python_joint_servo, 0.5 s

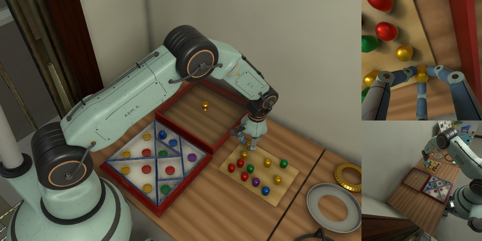R joints 22 52 79 5 41 -63, 528 -224 33, 0 0 -100, 79 62 0, 23, tips 0 -18 147, 16 10 148, -18 11 147. Torso joints 276. Base. Camera -145 -466 920, 50 43 -75, 64 -77 -1
arm.servo_j([0.382, 0.909, 1.387, 0.079, 0.719, -1.105])
arm.gripper.move(0.023)
arm.move_thumb(0.000, -0.018, 0.147)
arm.move_index(0.016, 0.010, 0.148)
arm.move_middle(-0.018, 0.011, 0.147)
torso.move(0.276)
base.move(0.000, 0.000, 0.000)

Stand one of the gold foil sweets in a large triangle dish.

arm.servo_j([0.363, 0.785, 1.497, 0.075, 0.731, -1.132])
arm.gripper.move(0.006)
arm.move_thumb(0.000, -0.012, 0.144)
arm.move_index(0.008, 0.005, 0.143)
arm.move_middle(-0.011, 0.007, 0.143)
